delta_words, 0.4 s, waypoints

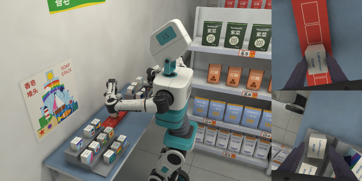R 114 979 1652, 1 100 0, -97 1 23, 66. L -193 976 1455, 0 100 0, -91 0 42, 46. Base. Camera 1059, -1 48 88, 100 2 0

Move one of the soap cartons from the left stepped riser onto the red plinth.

R down 29 tipaway 0 L down 16 away 1 tipright 1 close 7 B500500500
